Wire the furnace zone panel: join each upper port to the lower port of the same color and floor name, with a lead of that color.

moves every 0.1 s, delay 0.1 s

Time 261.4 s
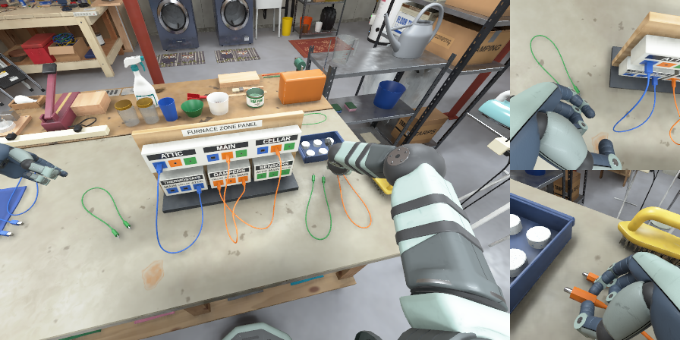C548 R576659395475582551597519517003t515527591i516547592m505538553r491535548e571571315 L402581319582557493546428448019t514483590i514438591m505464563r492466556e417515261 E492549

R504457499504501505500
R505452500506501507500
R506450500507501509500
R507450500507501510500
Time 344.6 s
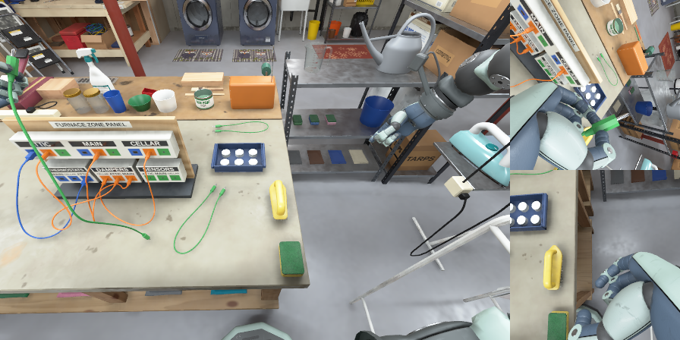C548 R565580345424557468527572564020t514517591i514562592m505537562r492534555e598523271 L408535330589495546522418447003t514473590i516452592m505462553r492464547e378546232 E492549

L462520495
L461518495
L460515495
L459513495
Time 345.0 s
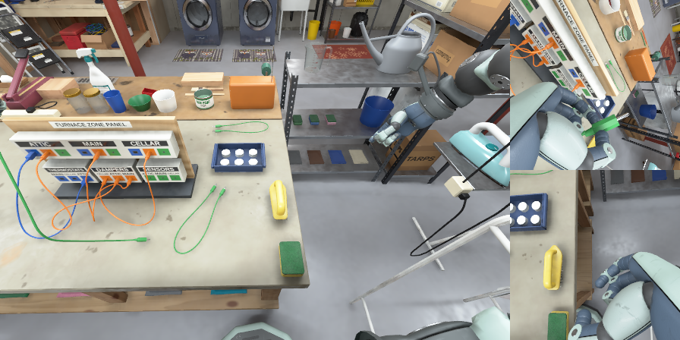C548 R565580345424557468527572564020t514517591i514562592m505537562r492534555e598523271 L392545328589494546522418447003t514473590i516452592m505462553r492464547e377549231 E492549

L459511496
L461511496499500501500
L469513494499499504500
L480516492499497507500
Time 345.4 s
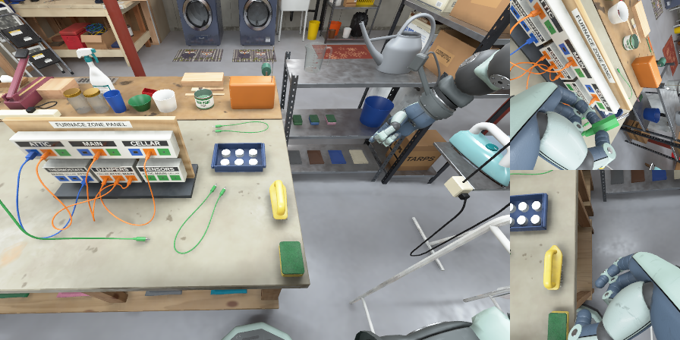C548 R565580345424557468527572564020t514517591i514562592m505537562r492534555e598523271 L373551326589495546523418447003t514473590i516452592m505462553r492464547e379544237 E492549

L493521489497495510500t500495498i500504498
L504526487496494513500
L512529486495494515500e488529475
L516531487495493516500i501504498e488537479
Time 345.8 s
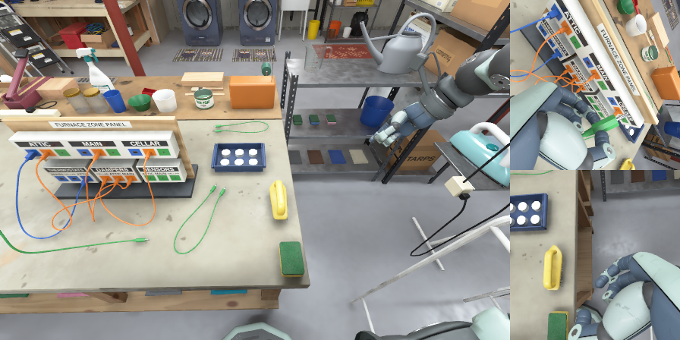C548 R565580345424557468527572564020t514517591i514562592m505537562r492534555e598522271 L369561323585510552538420453003t514473590i515452592m505462553r492464547e378547231 E492549

L517531488495493517500e490538483
L518531490495492517500e494532488
L517532492495492517500e496527491
L517532494495493518500
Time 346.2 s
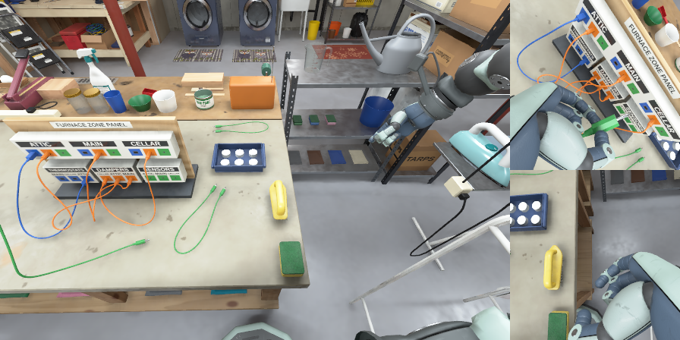C548 R565580345424557468527572564020t514517591i514562592m505537562r492534555e598523271 L375576318573534559561429465003t514473590i516452592m505462553r492464547e373563224 E492549

L517531498495493517500
L517531502495493516500
L516532504495493517500
L516532505495493517500
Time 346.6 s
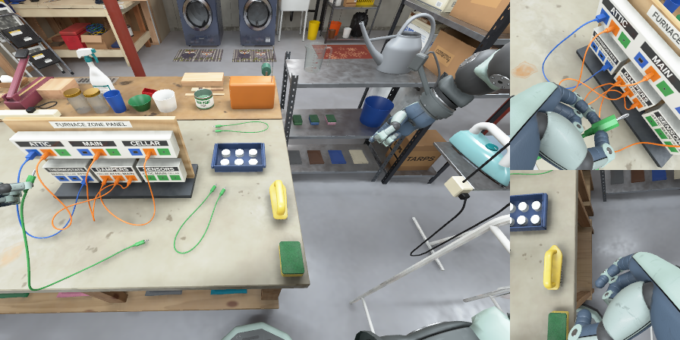C548 R565580345424557468527572564020t514517591i514562592m505537562r492534555e598522271 L382591318555556562581445478003t514473590i516452592m505462553r492464547e373568223 E492549

L516533505495492516500
L516533505495492516500
L516533505495493517500
L516532506495493517500e526453559
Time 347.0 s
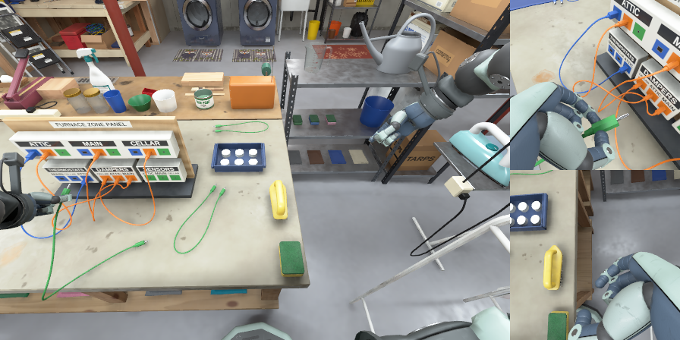C548 R565580345424557468527572564020t514517591i514562592m505537562r492534555e598522271 L388606321531572562594466492003t514473590i516452592m505462553r492464547e374557232 E492549

L515532508495492516500e540455573
L514532511495492516500e554469582
L514533515495492516500e567486585
L514533519496493517500e576504580
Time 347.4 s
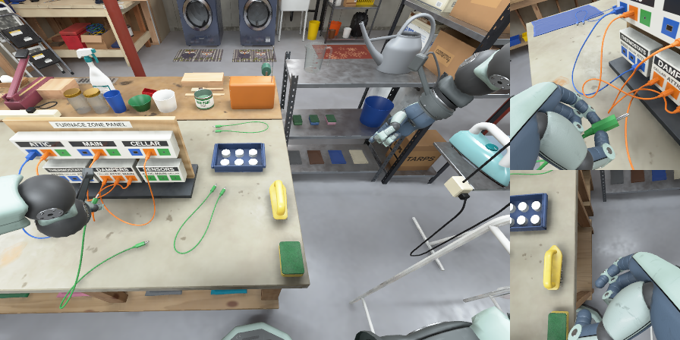C548 R565580345424557468527572564020t514517591i514562592m505537562r492534555e598523271 L393622325504582557599491505003t514473590i516452592m505462553r492464547e390540262 E492549

L514533522496493517500e583520570
L514533523495492517500e583531555
L513532523495492516500t501494497e581543541
L513531524496493516500e575552528
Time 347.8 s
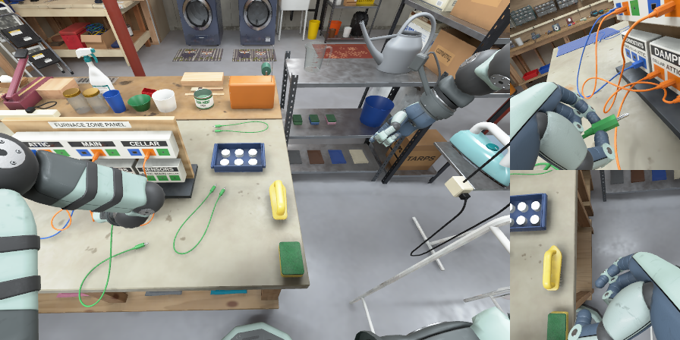C548 R565580344424557468527572564020t514517591i514562592m505537562r492534555e598522270 L398637334476584549597517517003t514473590i516452592m505462553r492464547e424547292 E492549

L511526527497495513500i501505498e556552515
L509520529497496510500t501493497i501507497e537550506
Re499500502 L505513527498497507500t501496498i500504498e523542502
L502506523
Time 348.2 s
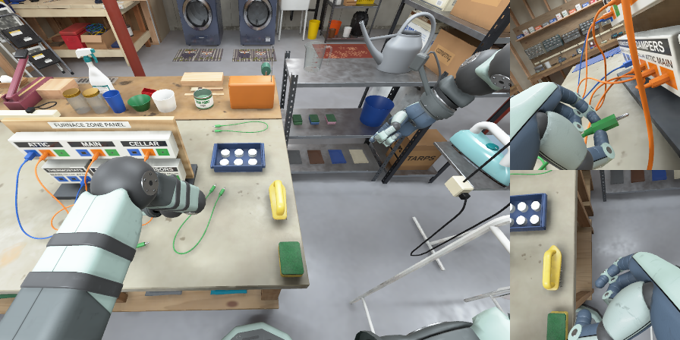C548 R565580344424557468527572564020t514517591i514562592m505537562r492534555e597522270 L402649346456580541590538524002t514472590i516452592m505462553r492464547e449569301 E492549

L500501516500500501500
L500499509
Lt501496499i501505497
hold
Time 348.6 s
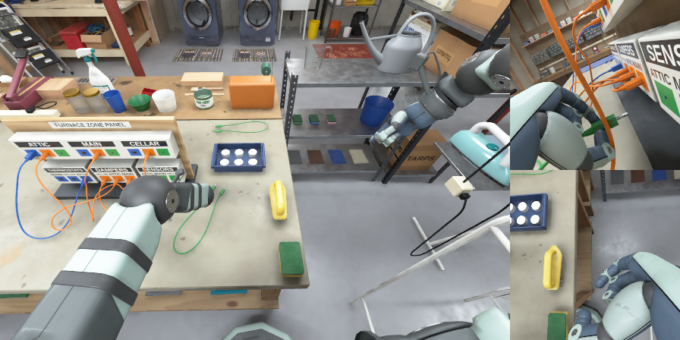C548 R565580344424557468527572564020t514517591i514562592m505537562r492534555e598522270 L403651354453579539588541524003t514472589i515451592m505462553r492464547e453578300 E492549

L499499499501500500500
hold
hold
hold
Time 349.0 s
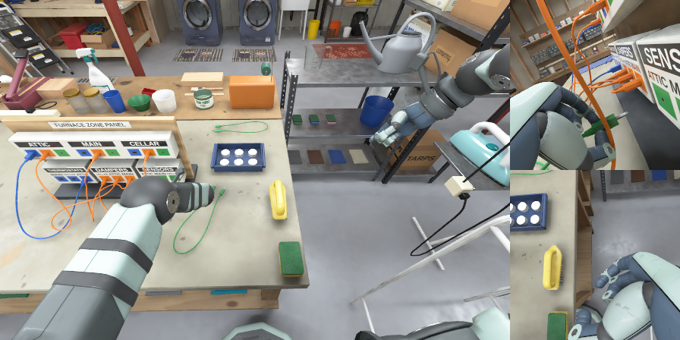C548 R565580344424557468527572564020t514517591i514562592m505537562r492534555e598522270 L403651354453579540588540524003t515473590i515452591m505462553r492464547e453578300 E492549

hold
L498500498
L497500498
L497500498
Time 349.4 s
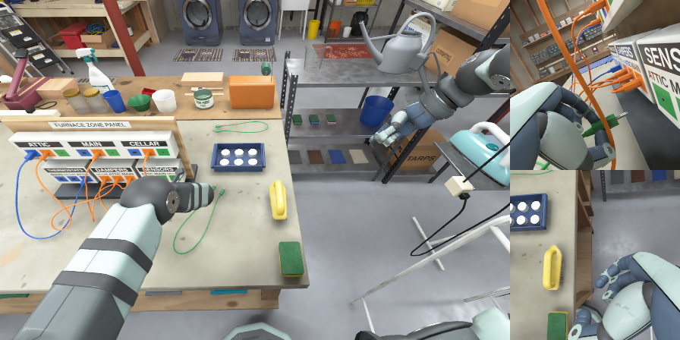C548 R565580344424557468527572564020t514517591i514562592m505537562r492534555e598522270 L402651354453578540588541524003t515473590i515452591m505462553r492464547e453578300 E492549

hold
hold
L498498502497505500500
L497498504494510499500
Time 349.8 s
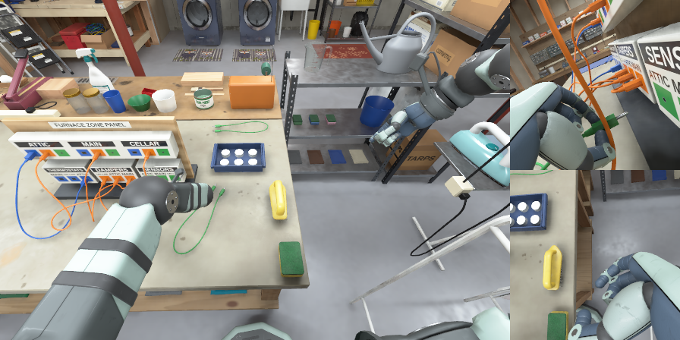C548 R565580344424557468527572564020t514517591i514562592m505537562r492534555e598522270 L402651354453579540588541523003t515473590i515452591m505462553r492464547e453578300 E492549

L497498502496507499500
L499499500499503499500
hold
L499499499500500500500
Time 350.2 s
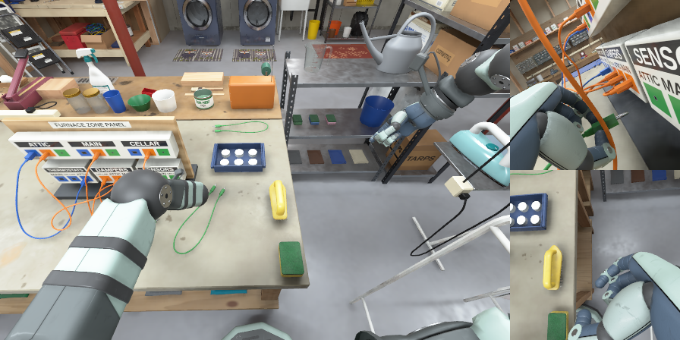C548 R565580344424557468527572564020t514517591i514562592m505537562r492534555e598522270 L402651356458581540590541513003t515473590i515452591m505462553r492464547e451574301 E492549

hold
hold
L500499501
L500499503499500500500
L499499504
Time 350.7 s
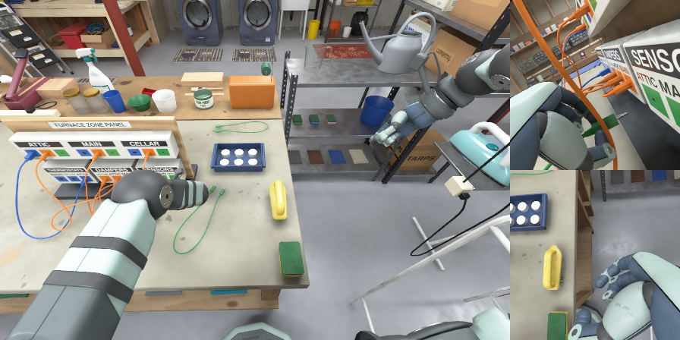C548 R565580344424557468527572564020t514517591i514562592m505537562r492534555e598522270 L401651356458581540590541513003t515473590i515452591m505462553r492464547e451574301 E492549

L499499504
L499499504
L499499503
L499499503
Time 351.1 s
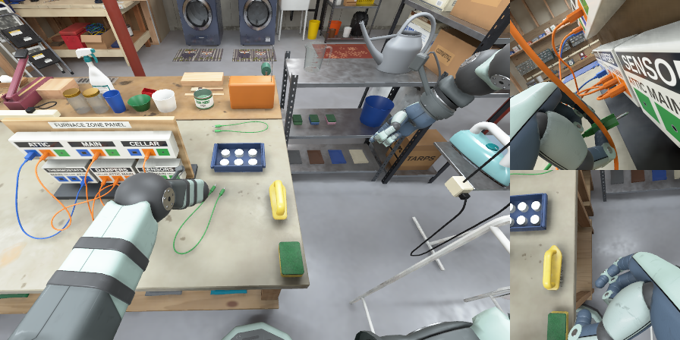C548 R565580344424557468527572564020t514517591i514562592m505537562r492534555e598522270 L401651359457582539590541513003t515473590i515452591m505462553r492464547e451576301 E492549

L499500503
L499499504
L499499504
L499500503
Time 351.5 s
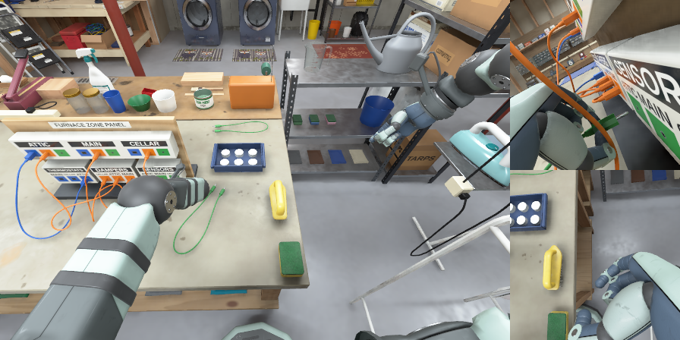C548 R565580344424557468527572564020t514517591i514562592m505537562r492534555e598522270 L401651361457582539590541513003t515473590i515452591m505462553r492464547e452578300 E492549

L500500503
L500499502
L500498502
hold
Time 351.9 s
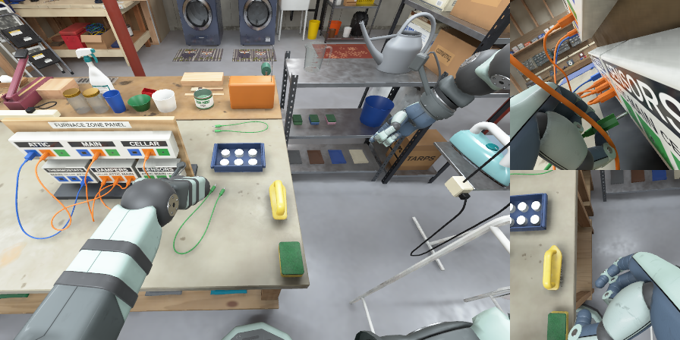C548 R565580344424557468527572564020t514517591i514562592m505537562r492534555e598522270 L401651363457582539590541513003t515473590i515452591m505462553r492464547e452580300 E492549

L499499500
L498500500
L497501501
L498500501
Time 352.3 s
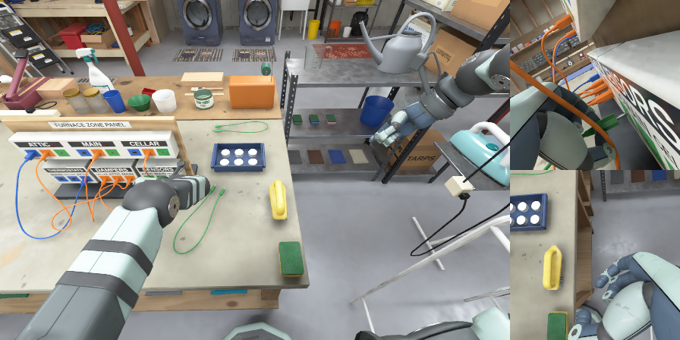C548 R565580344424557468527572564020t514517591i514562592m505537562r492534555e598522270 L401651364458582539590541513003t515473590i515452591m505462553r492464547e452581300 E492549

L499499501
L500499502
L500499503t501495498i501505498
L499499498t501494498i501506497
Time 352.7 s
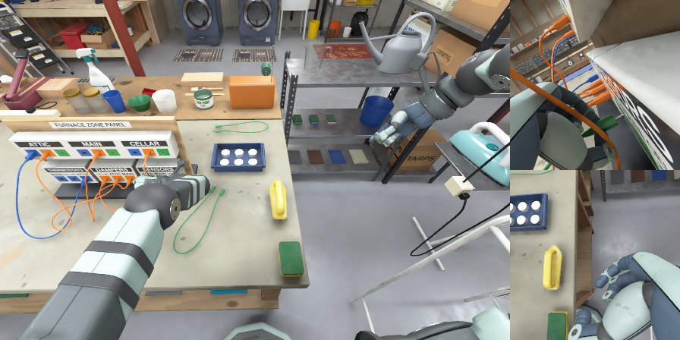C548 R565580345424557468527572564020t514517591i514562592m505537562r492534555e598522270 L401651365457582539590541513003t514473590i515452591m505462553r492464547e453582300 E492549

Lt501493498
hold
hold
Li501507497
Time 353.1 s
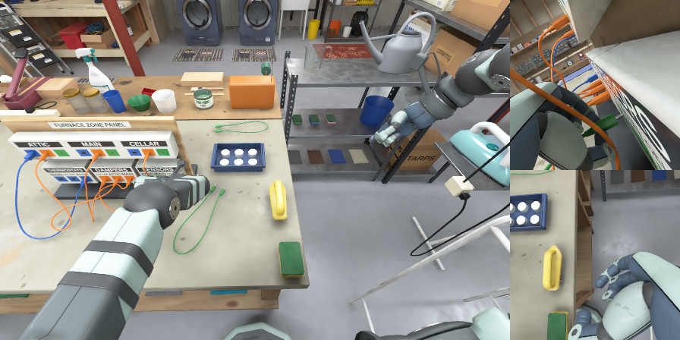C548 R565580344424557468527572564020t514517591i514562592m505537562r492534555e598522270 L401651364458582539590541513002t514472590i515452591m505462553r492464547e452582300 E492549

hold
Lt501493497
L499500501501500500500t501491496i502509495
L499500504502501500500t501490496
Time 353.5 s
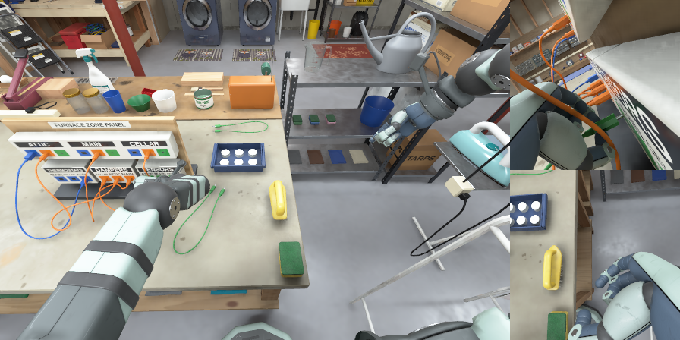C548 R565580344424557468527572564020t514517591i514562592m505537562r492534555e598522270 L401651365457582539590541513002t514472590i515452592m505462553r492464547e452582300 E492549

L500500506502501500500t502489495i502511494
L500500506502499500500t502488494i502512493
L501500505502498500500t503486493i502514491
L501500504502498500500t504485492i502516490
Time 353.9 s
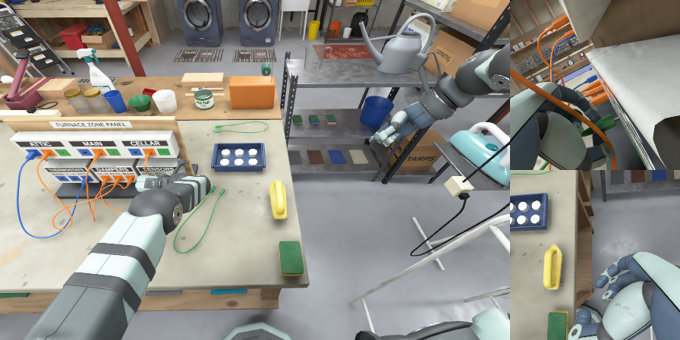C548 R565580345424557468527572564020t514517591i514562592m505537562r492534555e598522271 L401651367457580541590541515001t512471589i516452592m505462553r492464547e453586301 E492549

L501500504501498500500t505483491i504517489
L501499504501498500500t505482490i504519487
L501499504
L501499504501500500500
